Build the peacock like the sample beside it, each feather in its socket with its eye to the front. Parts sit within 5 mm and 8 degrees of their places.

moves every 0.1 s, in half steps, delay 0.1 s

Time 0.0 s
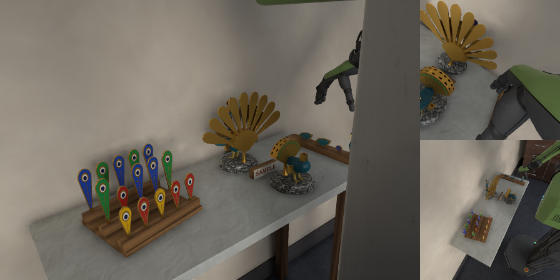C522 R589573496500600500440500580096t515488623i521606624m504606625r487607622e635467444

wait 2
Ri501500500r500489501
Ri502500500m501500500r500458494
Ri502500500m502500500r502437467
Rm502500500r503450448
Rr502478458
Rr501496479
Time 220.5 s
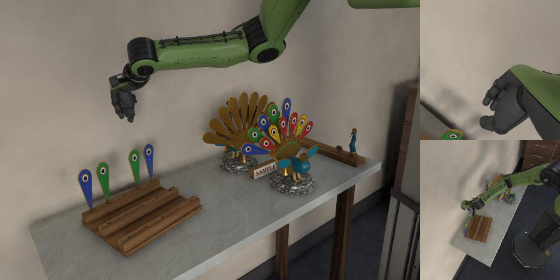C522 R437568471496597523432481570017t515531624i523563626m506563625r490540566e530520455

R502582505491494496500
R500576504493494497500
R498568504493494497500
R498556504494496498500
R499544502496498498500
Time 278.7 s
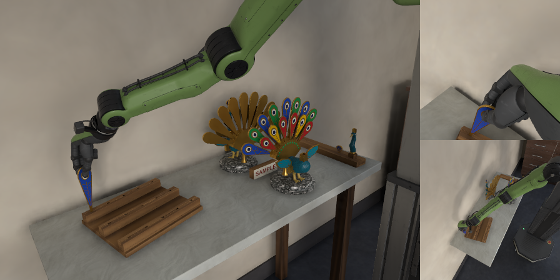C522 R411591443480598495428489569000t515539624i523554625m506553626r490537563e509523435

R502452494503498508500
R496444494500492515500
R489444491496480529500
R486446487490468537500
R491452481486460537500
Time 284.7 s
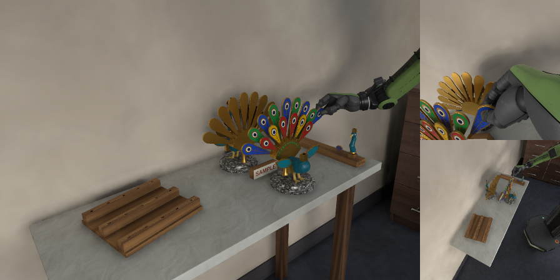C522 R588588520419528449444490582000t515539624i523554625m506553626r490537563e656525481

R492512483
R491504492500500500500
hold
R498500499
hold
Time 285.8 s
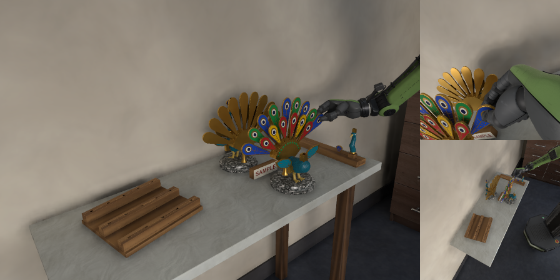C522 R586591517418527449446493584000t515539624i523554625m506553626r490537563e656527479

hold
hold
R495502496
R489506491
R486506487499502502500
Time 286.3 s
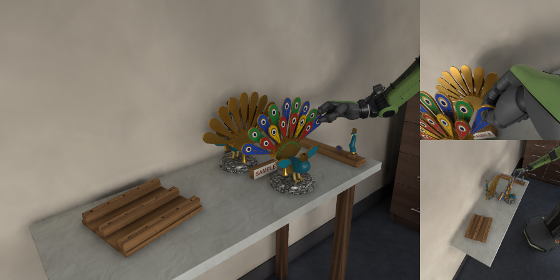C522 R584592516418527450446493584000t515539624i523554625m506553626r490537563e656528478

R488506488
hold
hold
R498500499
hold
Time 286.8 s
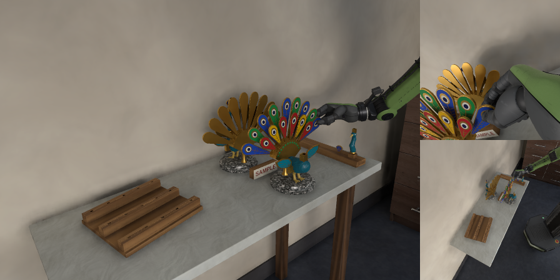C522 R583592514418527450447493584000t515539624i523554625m506553626r490537563e655529477

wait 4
Rt500505499i500498499m500497499
Rt500499500i500499500m500499500
Rt500499500i500501500m500502500
R498500499t500498500i500503500m500503500
Rt500497500i500505500m500504500
Rt500493500i500507500m500508500r500501501
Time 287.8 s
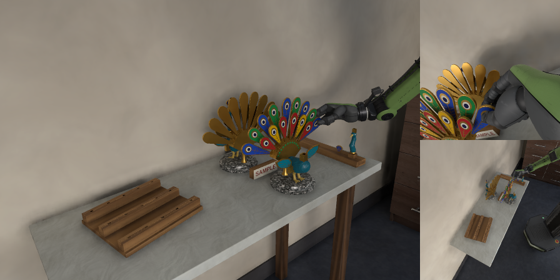C522 R583592514418527450447493584004t515537625i524557625m506556626r490537563e655529477

Rt500494500i500505500r500502502
Rr500503502
Rr500502502
hold
Rr500501501
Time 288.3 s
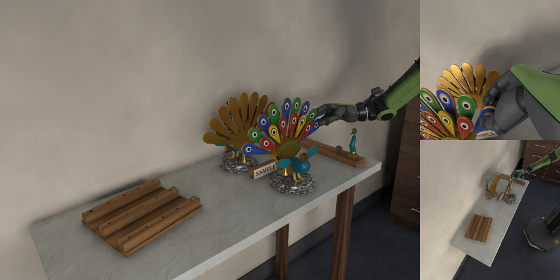C522 R583592514418527450447493584017t515531625i524562625m506563626r490540566e655529477

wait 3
R506496502
R513492510500498500500
R525484517500496500500
R532476523501494503500
R533464523500490504500
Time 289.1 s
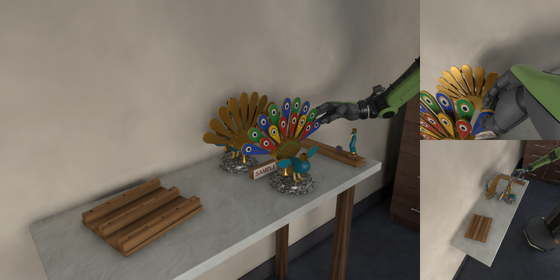C522 R586590517418527449445493583017t515530625i524562625m506563626r490540566e656526480

R528452521498486506500
R521450516498486506500
R515460511498488506500
R508474506498492504500
R504488502
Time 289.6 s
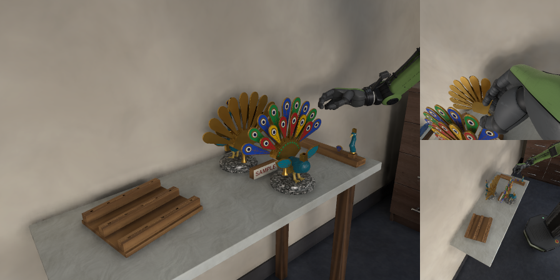C522 R593579521423522440437491577017t515530625i524562625m506563626r490540566e659521485

hold
hold
hold
Rt500499500i500503501m500499499
Rt499490502i499513503m500491493
Rt500475502i497527502m499481476
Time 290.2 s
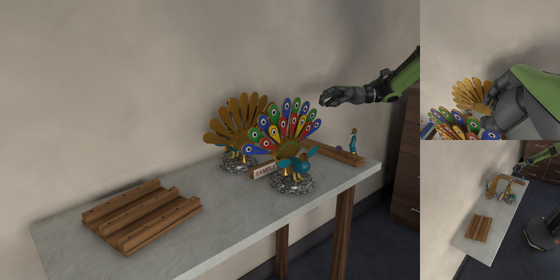C522 R593579521424522439437491577024t514525626i523571628m506557621r490540566e659521485

Rt500467500i493535499m500481459
Rt501468497i494529496m500492462
Ri495517496m501499477
Rt500490497m501500492
Rm501500495
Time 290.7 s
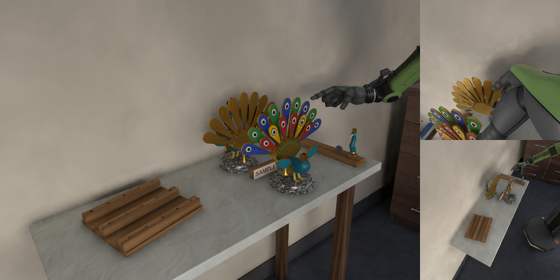C522 R593579521424522439437491577070t515489623i516606624m506543578r490540566e659521485

Rm500501497
R498504499499502497500t500513502i499492502
R498510499497502492500t500517502i499488502
R498520499493506486500t500516501i500488501
R496528500492510479500t500510500i500489500
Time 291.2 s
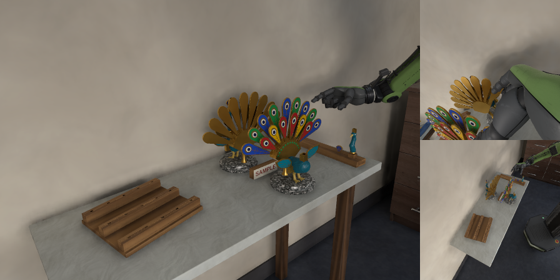C522 R592581521423524440438496578050t515504625i515594626m506544575r490540566e661520485

R492538499490514474500t500511500i500490500
R493544497488518467500t500514500i500489500
R495546496487520464500i500489500
R498542495489522465500t500509500i500489500
R500538496491524466500t500508500i500488500
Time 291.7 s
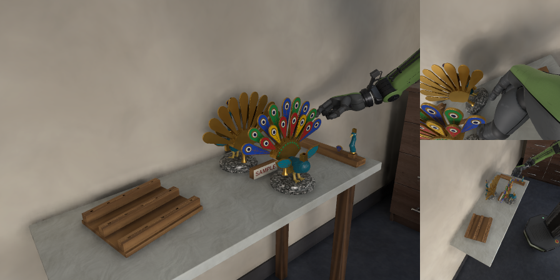C522 R591593520424542450456522587024t515521625i515575626m506544575r490540566e669516485

R502534496494524465500i500491500
R503530497497526466500t500504499i500494499m500500499
R506526496499526467500i500496500m500500499
R506520496501528468500t500502499i500496499
R507512499502528470500t501507498i501492498m500500498r500500498
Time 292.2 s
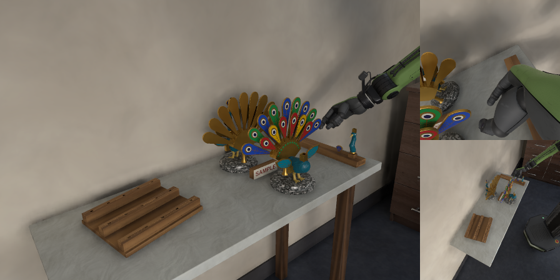C522 R592600520429561465483532593014t515526624i515567625m506543574r490540566e674512486

R509506500504528471500t500499500i500498499m500500501r499500500
R512502498506528472500t500503499i500496499m501500500r500500499
R513498499508530473500t499499501i499503501m500500502r500500501
R516494498507530475500t500501500i500500501m500500501
R519490497509532475500t501506499i501495499m500500498r500500498
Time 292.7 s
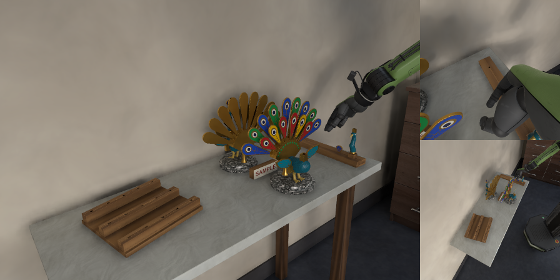C522 R595601521439578487515528595010t515529624i515564625m506543574r490540566e675511486

R519486495509534475500t500501500i500499500m500501500r500500501
R523482493508534477500t500505500i500496499m500500499r500500499
R526480491508536477500t499496501i499505501m500500502r500500502
R529478489508538477500i499504501r500500501
R532476486508540477500
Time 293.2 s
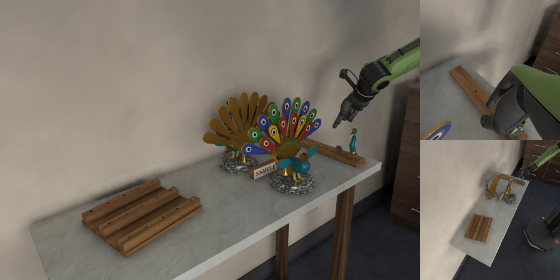C522 R602597520456589510548514586009t515530624i515564625m507543574r490540566e674514484

R537472486508542477500t500498501
R540474483508544477500
R538476482508544477500
R538482482505540478500
R530494487503530484500
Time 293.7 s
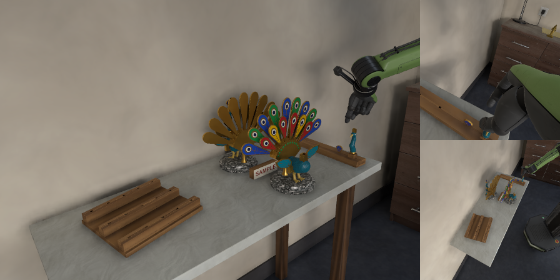C522 R613591516481594528578497562011t515528625i515565625m507544575r490540566e670521479

R517512492500516491500
R508518497497508497500
R503512499
hold
hold
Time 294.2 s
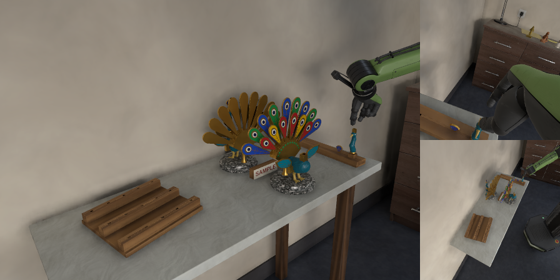C522 R616593515488595528583494556011t515528625i515565625m507544575r490540566e668524477

hold
R496508500498502499500
R492516499495504496500
R492526499494504498500
R498532499494504499500
R502532501
R503526499497502501500
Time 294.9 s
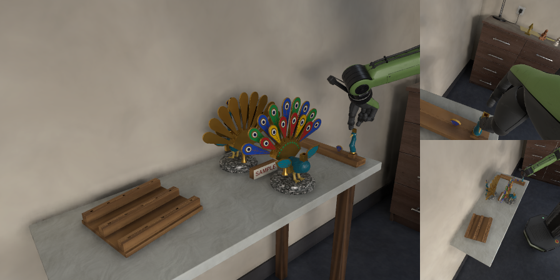C522 R615599515490596525584495553011t515528625i515565625m507544575r490540566e664528474

R500514500
hold
R498500499
hold
R501500498500500500500t500506500i500496500
Ri500495500
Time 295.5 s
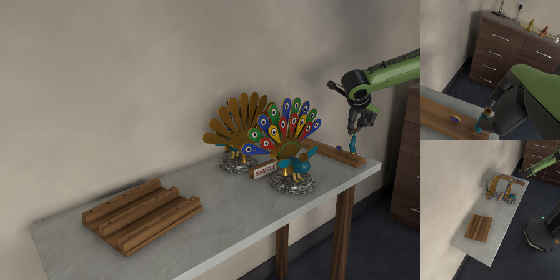C522 R615602515489597524585496553011t515528625i515565625m507544575r490540566e664528474

R500500500t500506500i501495500
Rt500506500i501495500
Rt500505500i501495500
Rt500505500i500495500
Rt500503499i500497499
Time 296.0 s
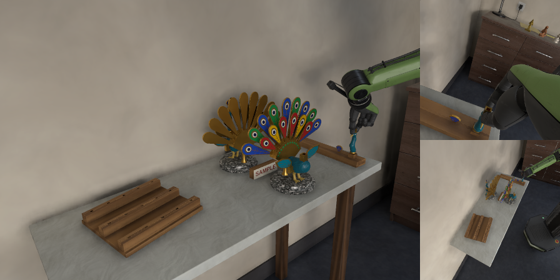C522 R615602515489597524585496553000t515537625i516558626m507544575r490540566e664528474

Rt501508497i501492497m500500498r500500498
Rt501514495i502487495m500500497r500500497
Rt501515494i502487494m500500497
Rt501515495i502486495m500500497r500500497
Rm500500497r500500497
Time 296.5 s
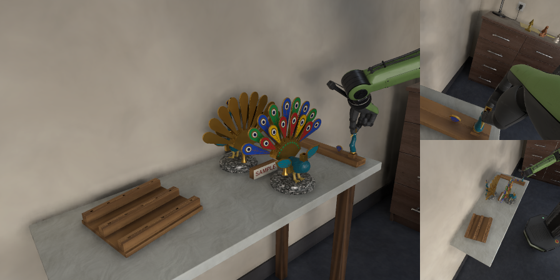C522 R615602515489597524585496553000t515538624i516557625m507544572r490540563e664528474

Rt502514495m500500497
Rm500500497r500500497
hold
R500498500m500500497r500501497
R499486497501498498500
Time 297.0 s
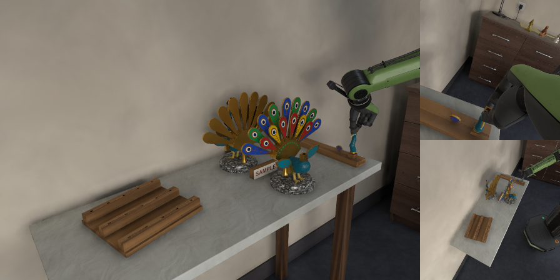C522 R615602515489597524585496553000t515539624i516557625m507544567r490541559e664528474

R497476497503498499500m500500497r500501498
R495470496503498497500
R497472497m500501498r500501499
R499482497
hold
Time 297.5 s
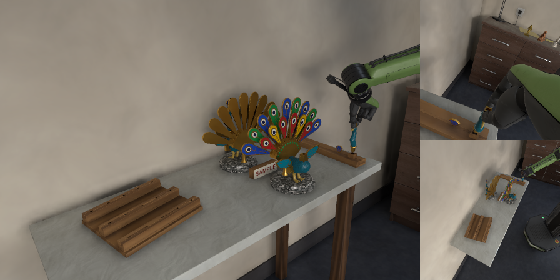C522 R614596514491596526584494554000t515539624i516557625m507545564r490542556e665527475

R500498500500500500500
hold
R498498499
R487492494497494501500
R472484488495484502500
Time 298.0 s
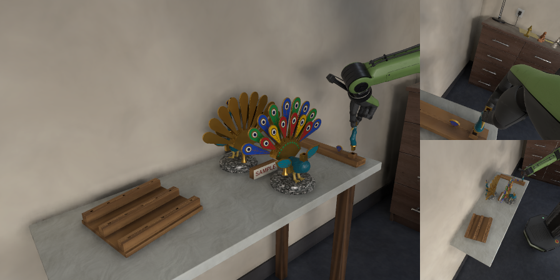C522 R612595514490596524582495557000t515539624i516557625m507545564r490542556e665527476

R457472479492474503500
R444462469490464502500
R432452460488454503500
R426446450488446503500
R425446446488442503500
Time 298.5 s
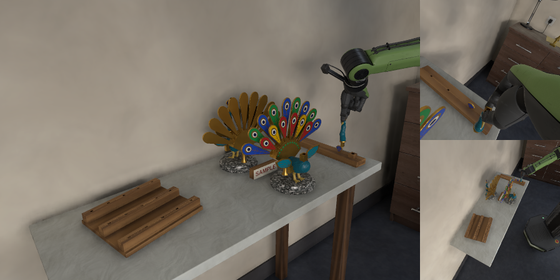C522 R598585505482598511559502581000t515539624i516557625m507545564r490542556e665526477

R428450445490440502500
R434454445492440503500
R437460444494440504500
R439466445496440505500
R440470448499440506500
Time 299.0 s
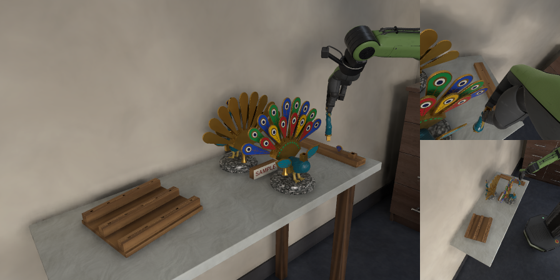C522 R579572489478597492504509600000t515539624i516557625m507545564r490542556e663527475

R441476450501440507500
R440482452504442506500
R442492457506444507500
R447502462508448508500
R457518473508460508500
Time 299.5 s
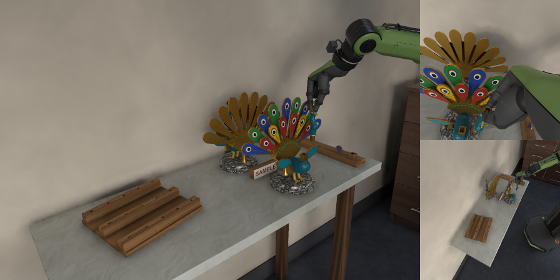C522 R566569478479597486459504591000t515539624i516557625m507545564r490542556e661532470

R470530483504472506500
R484534491501484503500
R494528498
R500516500
hold
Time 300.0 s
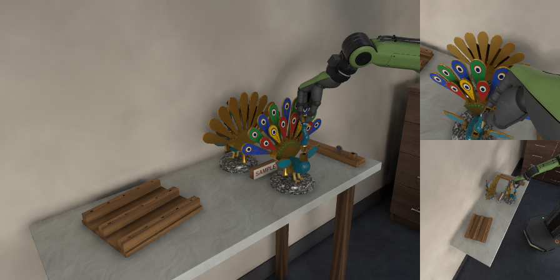C522 R562576476479596485446501584000t515539624i516557625m507545564r490542556e660534465

hold
hold
R501504503499502502500
R501508503
R501512503
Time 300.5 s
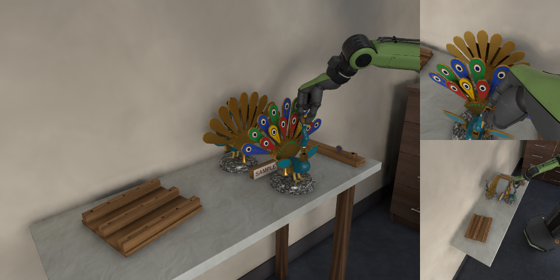C522 R562577476478596484447502585000t515539624i516557625m507545564r490542556e661534465

R500512500498500499500
hold
hold
R500500500
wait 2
R501504498498502499500
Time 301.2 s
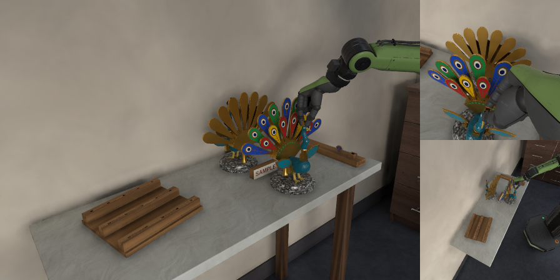C522 R562579477478596484447502585000t515539624i516557625m507545564r490542556e661534465

R501510498
R500512500497502501500
R500512500
R502508501
R500504500
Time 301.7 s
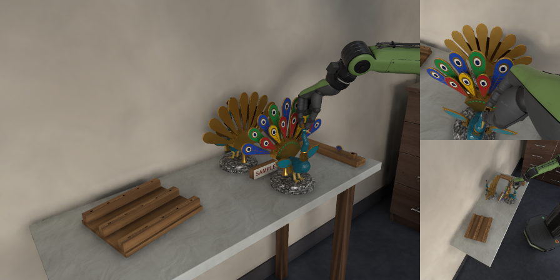C522 R562581476477596483448503586000t515539624i516557625m507545564r490542556e661535464

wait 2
Rt502510497i502489496m500500499r500501499
Rt501503499i501496499r500501500
Rt500499500i500501500m500500501r500499500
Rt500498500i500502500m500500501r500499501
R498500499t500497500i499503500
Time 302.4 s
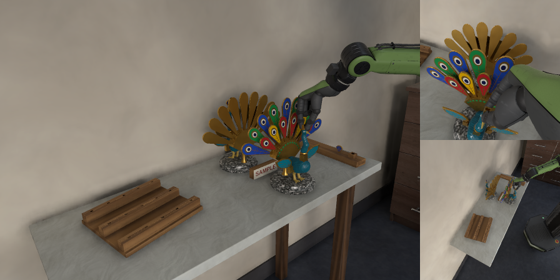C522 R562582477477596483448503586000t515537625i516558626m507545564r490542556e661535464

R498498499t500496500i499504500
R500486500t500492500i499507500m500500502r500499504
R501470498502502501500i499505500m500499507r500499505
R507454499503506499500i500503500m499499505r500498506
R514450502501512498500r500499505
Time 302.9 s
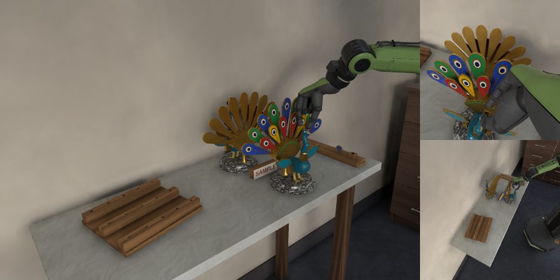C522 R562578476477596483449503586011t514529625i515565626m507544568r490541561e661534466

R534464508496526494500m500500502r500500504
R554486517492540488500m500500502
R563508530491550485500m500500502
R562524538493554486500m500500502r500500501
R559536550495556487500m500500502
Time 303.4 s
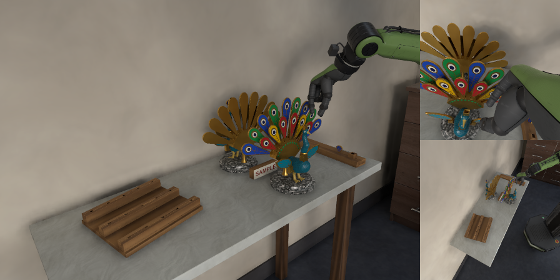C522 R574573481480597486479510597012t515528625i515566626m506544571r490541565e663530471

R556542557499558487500m500500502
R554546567503558488500m500500502
R552550571505558489500
R552554577508558491500
R551556583511556490500
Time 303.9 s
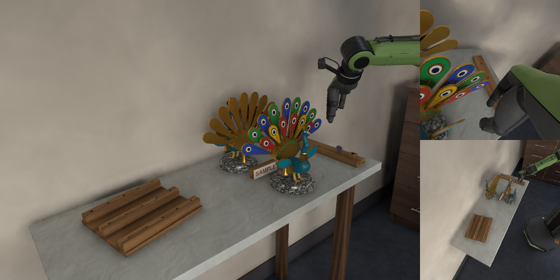C522 R588585497485599496531509595012t515528625i515566626m507544574r490540566e661529474

R552556586513554490500
R554558587513554490500
R555562583514552493500
R554564576511546494500
R546560559508536497500
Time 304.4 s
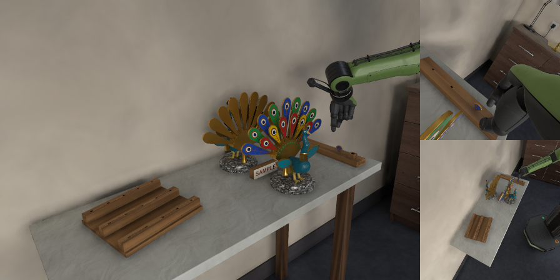C522 R602601520494599512572496569012t515528625i515566626m507544574r490540566e652531476

R534554541503526497500
R522544520500514500500
R508534506499506502500
R502518501499502502500
hold
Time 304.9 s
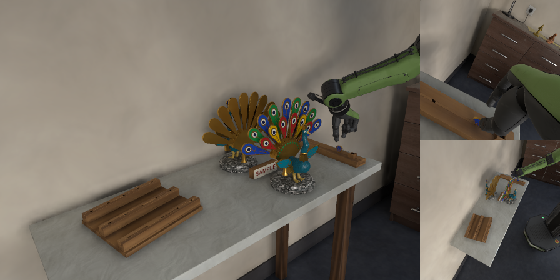C522 R608614527497599514583495556012t515528625i515566626m507544574r490540566e645532475

hold
R503508499500500500500
R503520499497500501500
R501530498497502503500
R500532500495502502500
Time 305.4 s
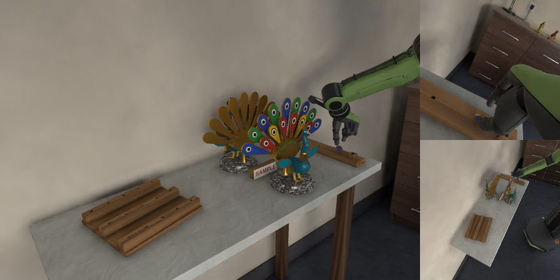C522 R608617527496599512583497556012t515528625i515566626m507544574r490540566e643533474

R501528498
R500522500497500503500
R500512500
hold
hold
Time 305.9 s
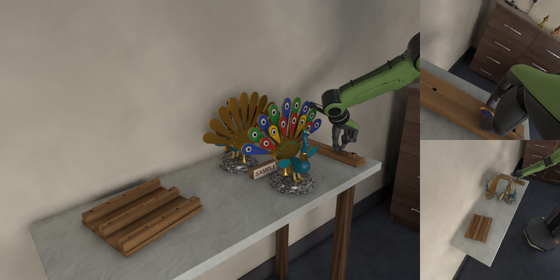C522 R608622527495599510583499555012t515528625i515566626m507544574r490540566e640534473

hold
Rt500506500i500494500
hold
Rt500506500i500494500
Rt501505500i501493500
Rt500505500i501494500
Rt500505500i501493500
